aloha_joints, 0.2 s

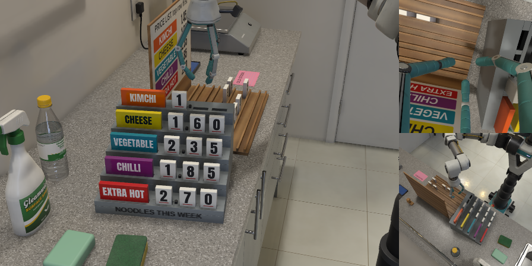R joints 108 56 -94 113 103 -96 -15, 531 -261 204, 0 0 -100, 30 96 0, 41, tips 0 -27 200, 23 13 200, -23 13 199. Torso joints 404. Base. Camera 227 921 728, 22 -84 -49, -97 -26 0
[1.885, 0.976, -1.632, 1.980, 1.793, -1.674, -0.261, 0.23, 0.000, -0.027, 0.200, 0.023, 0.013, 0.200, -0.023, 0.013, 0.199, 0.404, 0.000, 0.000, 0.000]

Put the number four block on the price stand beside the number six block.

[1.862, 1.095, -1.658, 2.023, 1.750, -1.657, -0.540, 0.23, 0.000, -0.027, 0.200, 0.023, 0.013, 0.200, -0.024, 0.014, 0.200, 0.404, 0.000, 0.000, 0.000]
